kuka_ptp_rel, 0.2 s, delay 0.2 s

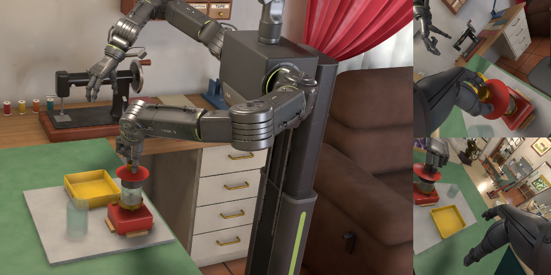R joints 126 66 -124 126 80 -48 34, 472 -202 1145, 0 0 -100, 87 49 0, 81, tips 13 -11 103, 20 89 104, 5 90 105, -8 34 56, -18 33 50. L joints 96 44 -107 101 122 -53 -56, 467 91 1063, 1 1 -100, 16 99 1, 37, tips 12 -15 104, 20 -64 106, 5 -64 105, -8 -34 55, -18 -33 50. Torso joints 829. Base. Camera 906 1367 1793, -41 -81 -42, -91 40 11

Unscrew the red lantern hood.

R: PTP_REL {A1 0.39, A2 -0.01, A3 -0.26, A4 0.05, A5 0.19, A6 0.02, A7 -0.04}
L: PTP_REL {A1 5.41, A2 -8.18, A3 -9.20, A4 -7.07, A5 6.84, A6 -8.49, A7 -19.95}
SET_torso({t1 -0.8})
